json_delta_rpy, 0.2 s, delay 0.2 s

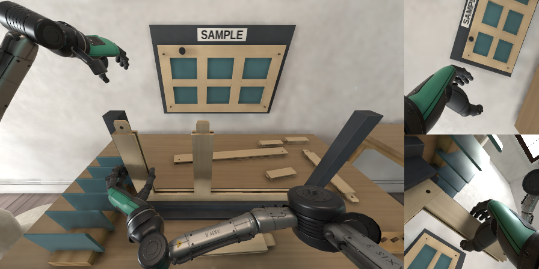R 444 194 950, 100 4 9, -3 100 -6, 68, tips 15 4 124, 21 88 125, 4 87 125, -13 87 122, -27 87 110. L 673 296 1194, 62 31 -72, -75 51 -43, 66, tips 15 -6 124, 21 -88 126, 4 -87 126, -12 -88 122, -28 -89 109. Base. Head 0 24. Camera 169 0 1273, 83 0 -56, 0 -100 0

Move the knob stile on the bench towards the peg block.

{"right": {"position": {"x": -17.2, "y": -2.4, "z": 7.1}, "rotation": {"roll": 0.3, "pitch": 0.3, "yaw": 0.3}, "grip": 0.77, "thumb": {"thumb_x": -0.1, "thumb_y": -3.1, "thumb_z": -0.1}, "index": {"index_x": 0.4, "index_y": 2.9, "index_z": 0.5}, "middle": {"middle_x": -0.1, "middle_y": 3.7, "middle_z": 0.0}, "ring": {"ring_x": 0.0, "ring_y": 3.8, "ring_z": 0.0}, "little": {"little_x": 0.2, "little_y": 3.3, "little_z": -1.1}}}
